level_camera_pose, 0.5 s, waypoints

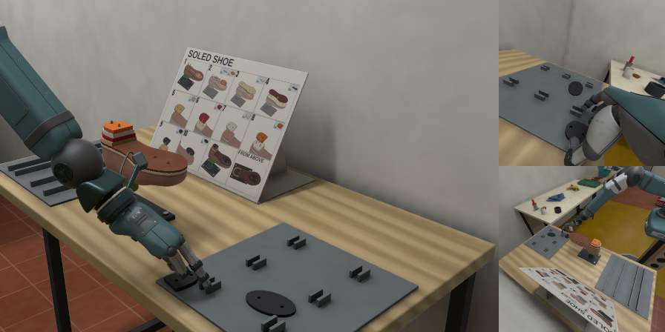R -104 498 790, 34 90 28, 67 -2 -75, 41, tips 16 14 111, 18 97 125, 6 44 74. Base. Camera 1306, 0 37 93, 100 0 0
R474625447534590528567498425041t500500500i500500500m500500500 B500500500

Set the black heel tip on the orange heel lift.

R474627448532590529566500425032t500499506i497481492m500500494
